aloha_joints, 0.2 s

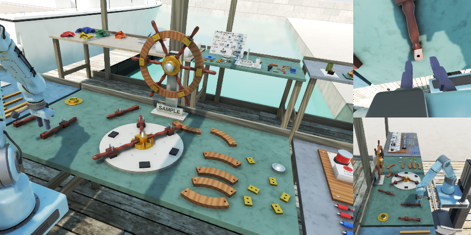R joints -47 32 -17 118 7 37 12, 428 243 63, 1 0 -100, -6 -100 0, 34. Torso joints 525. Base. Camera -250 -608 651, 84 26 -48, 34 -94 8
[-0.820, 0.560, -0.303, 2.066, 0.128, 0.641, 0.207, 0.47, 0.525, 0.000, 0.000, 0.000]

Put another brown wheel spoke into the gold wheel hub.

[-0.808, 0.579, -0.289, 2.072, 0.144, 0.611, 0.200, 0.47, 0.525, 0.000, 0.000, 0.000]
